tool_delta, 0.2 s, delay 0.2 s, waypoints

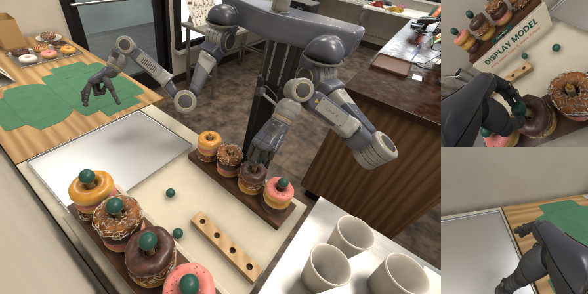R -415 537 781, 11 87 -49, -98 0 -20, 96, tips 15 -12 123, 24 106 124, 7 107 126, -10 41 66, -22 39 59. L 165 518 511, 0 100 0, 64 0 77, 23, tips 15 -26 124, 25 -64 126, 6 -64 125, -10 -43 56, -22 -42 51. Base. Camera 689, 6 68 73, 100 -9 0

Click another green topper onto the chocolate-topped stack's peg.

R500500501499500501500t500500500i500500500m500500500r500500499l500500500 L499500503500500501485t501486497i498508498m500507498r500500501l500500500 B500499500
